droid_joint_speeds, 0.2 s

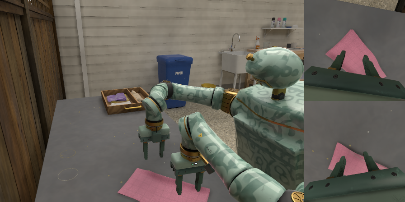R joints 113 42 -87 108 133 -115 17, 526 -175 83, 2 2 -100, -100 6 -2, 52. L joints 108 19 -80 106 134 -123 35, 482 34 85, 2 0 -100, 100 -7 2, 52. Torso joints 163. Base. Camera 756 511 563, -29 -90 -33, -95 31 0

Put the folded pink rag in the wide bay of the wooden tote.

[0.12, -0.14, -0.17, 0.05, 0.02, 0.15, 0.70, 0.49, -0.17, -0.14, 0.17, -0.40, 0.00, -0.18, -0.77, 0.49, 0.000, 0.000, 0.000, 0.00]
